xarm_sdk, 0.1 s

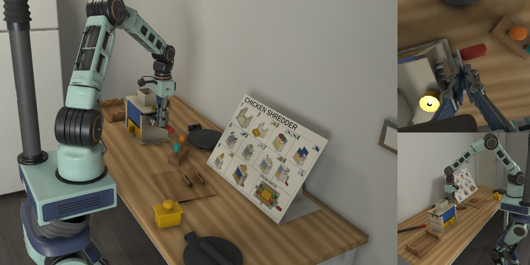R 443 314 110, 0 0 -100, 0 -100 0, 5. Base. Camera -275 -1111 827, 48 76 -43, 86 -50 7
arm.set_servo_cartesian([443.4, 314.3, 110.3, -179.8, -0.2, 0.1])
arm.set_gripper_position(31)
base.move(0.0, 0.0, 0.0)

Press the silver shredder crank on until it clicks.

arm.set_servo_cartesian([443.6, 313.3, 111.4, -179.8, -0.1, 0.1])
arm.set_gripper_position(123)
base.move(0.0, -0.1, 0.0)
